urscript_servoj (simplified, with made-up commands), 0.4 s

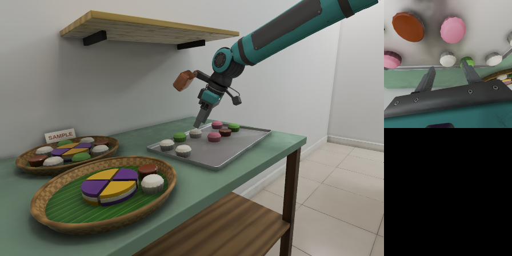R joints -10 3 110 15 43 -31, 736 163 62, 38 25 -89, -54 84 0, 63. Camera 144 637 241, 78 -57 -25, -60 -80 -4
servoj([-0.1810, 0.0465, 1.9179, 0.2567, 0.7473, -0.5354])
rq_move(108)

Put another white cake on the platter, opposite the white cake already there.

servoj([-0.1928, 0.0874, 1.9301, 0.2593, 0.6924, -0.5283])
